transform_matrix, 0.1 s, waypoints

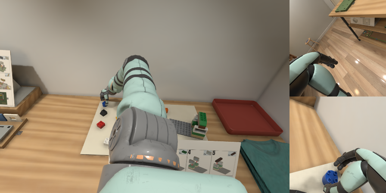R 322 -749 842, 16 14 -98, 64 -76 0, 43, tips 13 11 105, 20 67 105, 6 67 105. L 307 152 921, -5 0 -100, -100 0 5, 81, tips 13 10 103, 18 -89 104, 3 -89 105. Base. Head -84 38. Camera 34 -89 1446, 4 -78 -62, -99 -11 7
right matrix: 0.748 0.645 0.157 0.322 0.630 -0.764 0.137 -0.749 0.209 -0.004 -0.978 0.842; gripper: 0.043; thumb: 0.013 0.011 0.105; index: 0.020 0.067 0.105; middle: 0.006 0.067 0.105
left matrix: 0.001 -0.999 -0.052 0.307 -1.000 0.000 -0.001 0.152 0.001 0.052 -0.999 0.921; gripper: 0.081; thumb: 0.013 0.010 0.103; index: 0.018 -0.089 0.104; middle: 0.003 -0.089 0.105
base: 0.000 0.000 0.000
head: -1.465 0.664

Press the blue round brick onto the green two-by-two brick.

right matrix: 0.749 0.644 0.157 0.322 0.630 -0.765 0.135 -0.749 0.207 -0.002 -0.978 0.830; gripper: 0.033; thumb: 0.013 0.016 0.105; index: 0.020 0.062 0.105; middle: 0.006 0.061 0.105
left matrix: 0.001 -0.999 -0.050 0.306 -1.000 0.000 -0.001 0.152 0.001 0.050 -0.999 0.921
base: 0.000 -0.001 0.000
head: -1.460 0.666
